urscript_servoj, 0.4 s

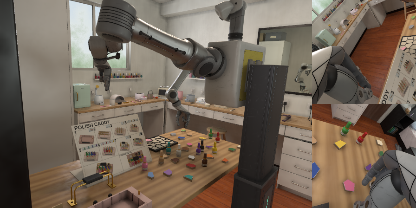R joints 92 35 -130 90 -66 65 6, 473 -189 156, 1 13 -99, -65 -75 -10, 21, tips 14 25 134, 16 77 135, 7 47 80, -11 44 71. L joints 37 104 -35 126 106 -44 -6, 525 398 450, 2 -2 -100, -75 66 -3, 0, tips 17 -40 134, 20 -53 135, 7 -47 74, -11 -44 65. Torso joints 904. Base. Camera -398 973 579, 69 -70 -19, -71 -71 3
servoj([1.5988, 0.6077, -2.2607, 1.5717, -1.1596, 1.1310, 0.0965]) # right
rq_move(204) # right
set_thumb([0.014, 0.025, 0.134]) # right
set_index([0.016, 0.077, 0.135]) # right
set_middle([0.007, 0.047, 0.080]) # right
set_ring([-0.011, 0.044, 0.071]) # right
servoj([0.6394, 1.8185, -0.6098, 2.2062, 1.8479, -0.7602, -0.0964]) # left
rq_move(255) # left
set_thumb([0.017, -0.040, 0.134]) # left
set_index([0.020, -0.053, 0.135]) # left
set_middle([0.007, -0.047, 0.074]) # left
set_ring([-0.011, -0.044, 0.065]) # left
set_torso([0.904])
set_base([0.000, 0.000, 0.0000])

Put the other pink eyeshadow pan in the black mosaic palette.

servoj([1.6468, 0.6810, -2.4190, 1.6563, -0.8722, 1.0632, 0.3373]) # right
set_thumb([0.015, 0.025, 0.134]) # right
set_index([0.017, 0.077, 0.135]) # right
set_middle([0.007, 0.047, 0.079]) # right
servoj([0.6418, 1.8184, -0.6083, 2.2025, 1.8522, -0.7647, -0.0992]) # left
set_thumb([0.018, -0.044, 0.133]) # left
set_index([0.020, -0.055, 0.135]) # left
set_torso([0.902])
set_base([0.000, 0.000, -0.0002])
